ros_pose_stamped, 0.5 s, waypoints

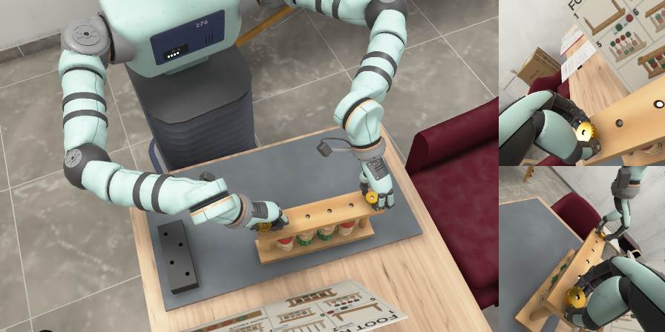R 631 -46 167, 0 -1 -100, 27 96 -1, 23, tips 11 22 104, 18 58 105, 4 57 104. L 676 181 166, -1 0 -100, -99 -12 1, 22, tips 14 -22 104, 18 -57 105, 3 -57 105. Camera 990 -202 1077, -47 18 -86, 43 90 -5
right_pose: {position: {x: 0.6305, y: -0.0461, z: 0.1673}, orientation: {x: -0.135, y: -0.991, z: 0.005, w: 0.001}}
right_gripper: {position: 0.0225}
right_thumb: {thumb_x: 0.0115, thumb_y: 0.0220, thumb_z: 0.1039}
right_index: {index_x: 0.0180, index_y: 0.0575, index_z: 0.1050}
right_middle: {middle_x: 0.0036, middle_y: 0.0568, middle_z: 0.1043}
left_pose: {position: {x: 0.6762, y: 0.1806, z: 0.1661}, orientation: {x: 0.750, y: -0.662, z: -0.003, w: 0.001}}
left_gripper: {position: 0.0222}
left_thumb: {thumb_x: 0.0136, thumb_y: -0.0220, thumb_z: 0.1040}
left_index: {index_x: 0.0182, index_y: -0.0569, index_z: 0.1051}
left_middle: {middle_x: 0.0033, middle_y: -0.0567, middle_z: 0.1051}

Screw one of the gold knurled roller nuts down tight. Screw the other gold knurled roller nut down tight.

right_pose: {position: {x: 0.6296, y: -0.0443, z: 0.1680}, orientation: {x: -0.631, y: -0.776, z: 0.002, w: 0.004}}
right_gripper: {position: 0.0075}
right_thumb: {thumb_x: 0.0138, thumb_y: 0.0318, thumb_z: 0.1020}
right_index: {index_x: 0.0175, index_y: 0.0500, index_z: 0.1031}
right_middle: {middle_x: 0.0037, middle_y: 0.0541, middle_z: 0.1035}
left_pose: {position: {x: 0.6765, y: 0.1810, z: 0.1670}, orientation: {x: 0.291, y: -0.957, z: -0.003, w: 0.000}}
left_gripper: {position: 0.0073}
left_thumb: {thumb_x: 0.0135, thumb_y: -0.0311, thumb_z: 0.1015}
left_index: {index_x: 0.0177, index_y: -0.0504, index_z: 0.1033}
left_middle: {middle_x: 0.0036, middle_y: -0.0540, middle_z: 0.1041}
